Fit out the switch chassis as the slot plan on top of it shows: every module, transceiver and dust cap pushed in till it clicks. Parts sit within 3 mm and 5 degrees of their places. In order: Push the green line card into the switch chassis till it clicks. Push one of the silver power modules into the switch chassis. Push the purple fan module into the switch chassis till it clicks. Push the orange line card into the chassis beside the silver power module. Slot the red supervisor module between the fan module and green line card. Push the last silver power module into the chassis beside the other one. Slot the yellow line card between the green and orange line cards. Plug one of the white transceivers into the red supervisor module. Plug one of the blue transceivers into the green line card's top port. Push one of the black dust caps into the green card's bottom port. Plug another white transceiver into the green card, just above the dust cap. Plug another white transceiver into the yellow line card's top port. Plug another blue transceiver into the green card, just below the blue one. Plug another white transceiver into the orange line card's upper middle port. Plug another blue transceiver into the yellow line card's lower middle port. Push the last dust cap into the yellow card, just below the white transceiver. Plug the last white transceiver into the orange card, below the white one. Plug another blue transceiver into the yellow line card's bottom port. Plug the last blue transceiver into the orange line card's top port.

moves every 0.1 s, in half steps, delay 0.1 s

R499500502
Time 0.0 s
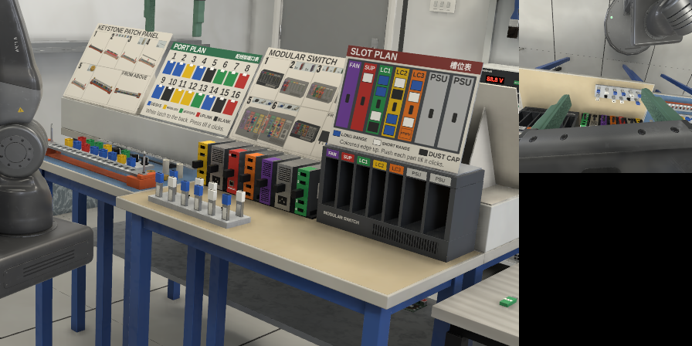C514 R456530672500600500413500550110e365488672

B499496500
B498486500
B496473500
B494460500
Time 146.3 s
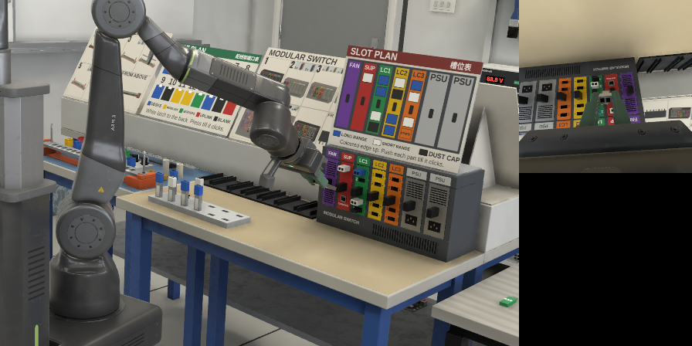C514 R542608681554559560426500567018e432519640

R554482460524500475500
R550484469522500479500
R552488492516500484500
R553492514512500489500
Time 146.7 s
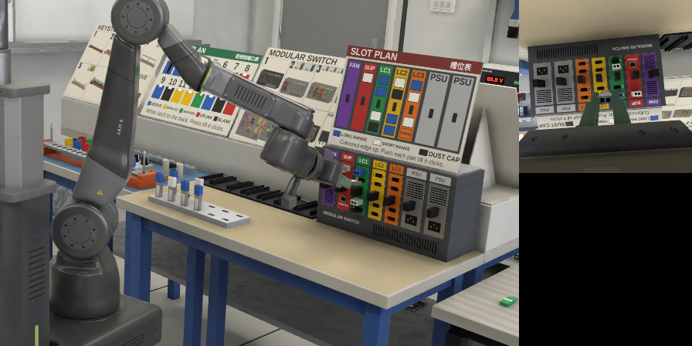C514 R554605673562539568426500567018e444521637

R541496528
R525498527
R510498517
hold
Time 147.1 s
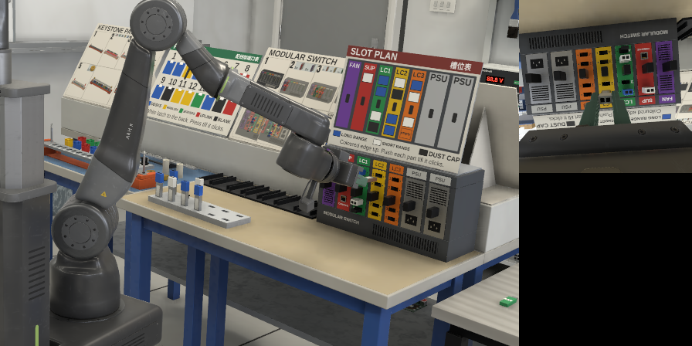C514 R562604678563534570426500567018e452523638

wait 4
R497498501
hold
hold
R499498502501500498500
R502498504502500497500
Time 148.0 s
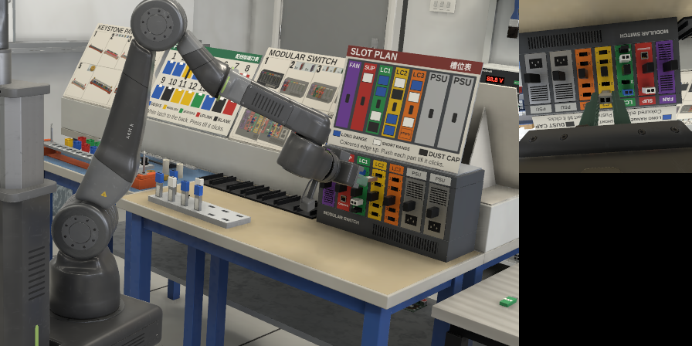C514 R562604678563534569426500567018e453523638

R503500507502500497500
R503498507502500497500
R503498507504500498500
R504498505504500498500
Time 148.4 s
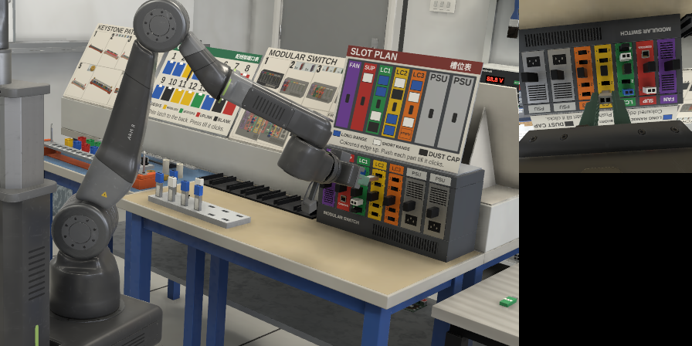C514 R563604679564532570426500567018e454523638

R504498505502500497500
R503498507502500497500
R503498507502500497500
R504498508
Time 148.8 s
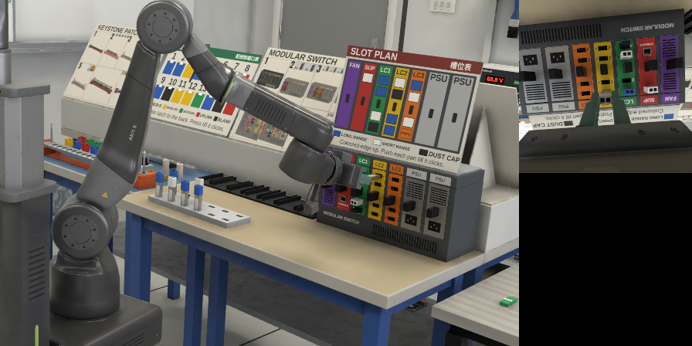C514 R565604680565529571426500567018e455524638

R504498508
R504500508
R506500509
R506498509
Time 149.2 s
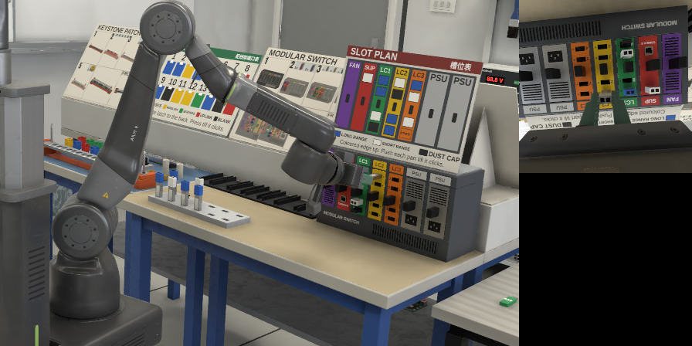C514 R566604682565528571426500567018e457525638

R506498509
R503498509
R505498511
R506498509
